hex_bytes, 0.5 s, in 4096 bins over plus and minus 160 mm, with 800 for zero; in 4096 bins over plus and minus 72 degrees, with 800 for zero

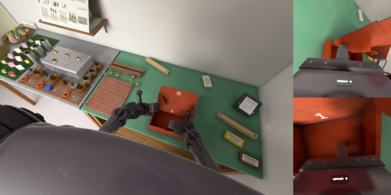R 181 823 275, 0 94 35, 94 12 -32, 0. L 68 718 367, 64 63 45, 77 -59 -26, 0. Base. Camera 840, 0 86 51, 100 0 0

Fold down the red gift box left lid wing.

801807801800800800FEF9208EE9BD86D8B185CFF9800800800
